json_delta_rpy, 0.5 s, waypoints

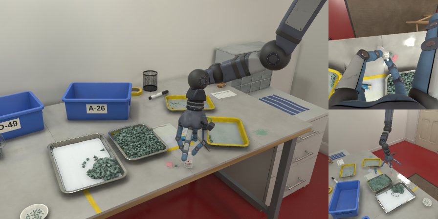R 214 265 816, -17 20 -97, 76 65 0, 11, tips 0 -13 147, 110 0 133, 0 15 147, -112 0 132. Base. Camera -489 855 1427, 74 -50 -44, -55 -83 2

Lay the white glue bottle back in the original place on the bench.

{"arm": {"position": {"x": 1.4, "y": -1.3, "z": -0.1}, "grip": 0.10, "thumb": {"thumb_x": 0.0, "thumb_y": -2.0, "thumb_z": 0.2}, "index": {"index_x": -0.2, "index_y": 0.0, "index_z": -0.4}, "middle": {"middle_x": 0.0, "middle_y": 2.1, "middle_z": 0.2}, "ring": {"ring_x": -0.2, "ring_y": 0.0, "ring_z": -0.2}}, "base": {"forward": 0.0, "left": 0.1, "turn_left": 0.0}}
